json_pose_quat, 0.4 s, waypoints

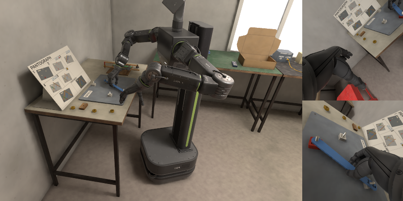R 436 -137 28, 0 0 -100, 87 49 0, 16, tips 14 23 105, 20 52 106, 5 52 106, -9 36 48, -18 35 43. L 398 372 193, 0 0 -100, -87 50 0, 81, tips 13 10 103, 18 -89 104, 3 -90 105, -11 -90 102, -24 -88 86. Base. Camera 560 1164 699, -26 -81 -52, -96 27 6
{"right": {"position": [0.436, -0.137, 0.028], "rotation": [0.001, 0.503, 0.864, 0.001], "gripper": 0.016, "thumb": [0.014, 0.023, 0.105], "index": [0.020, 0.052, 0.106], "middle": [0.005, 0.052, 0.106], "ring": [-0.009, 0.036, 0.048], "little": [-0.018, 0.035, 0.043]}, "left": {"position": [0.398, 0.372, 0.193], "rotation": [0.000, 0.501, -0.866, 0.000], "gripper": 0.081, "thumb": [0.013, 0.010, 0.103], "index": [0.018, -0.089, 0.104], "middle": [0.003, -0.090, 0.105], "ring": [-0.011, -0.090, 0.102], "little": [-0.024, -0.088, 0.086]}, "base": [0.000, 0.000, 0.000]}

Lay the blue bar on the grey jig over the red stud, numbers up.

{"right": {"gripper": 0.024, "thumb": [0.013, 0.019, 0.105], "index": [0.020, 0.056, 0.106], "middle": [0.005, 0.056, 0.106], "ring": [-0.009, 0.036, 0.047]}}
